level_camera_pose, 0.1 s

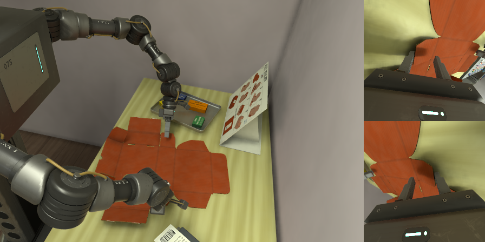R -10 880 602, 2 85 53, -3 53 -85, 50. L 3 882 958, -2 85 -53, -3 -53 -85, 50. Base. Camera 917, 5 64 77, 100 -8 0
R498720401502585553497553415050 L501721489498585447497447415050 B500500500

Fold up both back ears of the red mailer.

R498714404502585553497553415050 L501714486498585447497447415050
